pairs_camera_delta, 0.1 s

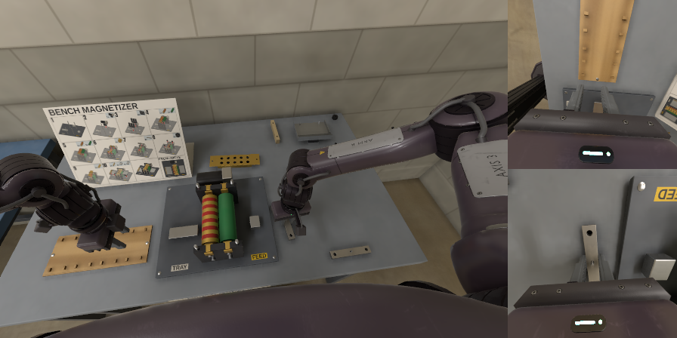R 111 177 708, 0 59 81, -98 17 -13, 21. L -360 188 565, 0 59 81, -14 -80 58, 33. Base. Camera 1511, 0 -59 -81

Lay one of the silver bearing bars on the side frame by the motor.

R: position x=+0 y=-2 z=-3 grip=-5 | L: position x=+0 y=+0 z=+0 rotation rx=+0.0 ry=-0.1 rz=+0.0 | base forward=+0 left=+0 turn_left=+0.0
